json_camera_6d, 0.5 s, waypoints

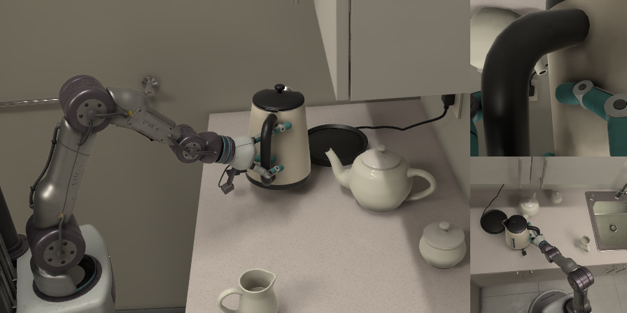R 92 5 1415, 84 14 52, -22 -80 55, 65, tips 0 -24 122, 12 7 119, -69 40 118. Camera 913, -9 -84 -54
{"arm": {"position": [0.092, 0.005, 1.415], "rotation": [-0.495, 0.580, 0.647, -0.216, -0.803, 0.555], "gripper": 0.065, "thumb": [0.000, -0.024, 0.122], "index": [0.012, 0.007, 0.119], "middle": [-0.069, 0.040, 0.118]}}

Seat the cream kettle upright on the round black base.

{"arm": {"position": [0.111, -0.049, 1.476], "rotation": [-0.474, 0.588, 0.656, -0.329, -0.809, 0.487], "gripper": 0.083, "thumb": [0.000, -0.021, 0.121], "index": [0.027, 0.016, 0.124], "middle": [-0.080, 0.046, 0.108]}}
